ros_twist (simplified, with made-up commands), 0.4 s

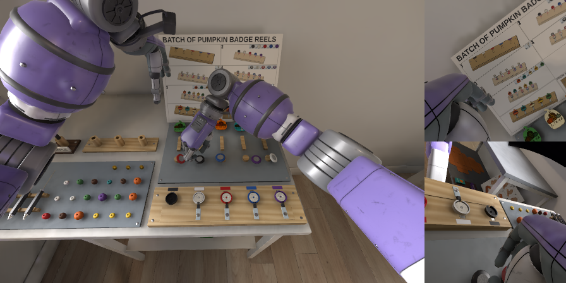R 491 44 37, 4 8 -100, -72 69 2, 6, tips 18 32 106, 18 62 108, 6 43 74, -10 40 66. L 563 125 236, -1 0 -100, -100 0 1, 96, tips 15 12 123, 21 -106 124, 4 -106 125, -13 -107 122. Base. Head 0 50. Camera 177 0 476, 64 0 -77, 0 -100 0

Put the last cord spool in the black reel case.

right_twist: {linear: {x: 0.048, y: 0.026, z: 0.003}, angular: {x: -0.01, y: -0.05, z: 0.38}}
right_gripper: {position: 0.006}
right_thumb: {thumb_x: 0.000, thumb_y: 0.000, thumb_z: 0.000}
right_index: {index_x: 0.000, index_y: 0.000, index_z: 0.000}
right_middle: {middle_x: 0.000, middle_y: 0.000, middle_z: 0.000}
right_ring: {ring_x: 0.000, ring_y: 0.000, ring_z: 0.000}
left_twist: {linear: {x: 0.000, y: 0.000, z: 0.000}, angular: {x: 0.00, y: 0.00, z: 0.00}}
left_gripper: {position: 0.096}
left_thumb: {thumb_x: 0.000, thumb_y: 0.000, thumb_z: 0.000}
left_index: {index_x: 0.000, index_y: 0.000, index_z: 0.000}
left_middle: {middle_x: 0.000, middle_y: 0.000, middle_z: 0.000}
left_ring: {ring_x: 0.000, ring_y: 0.000, ring_z: 0.000}
cmd_vel: {linear: {x: 0.000, y: 0.000}, angular: {z: 0.000}}
head: {pan: 0.00, tilt: 0.00}
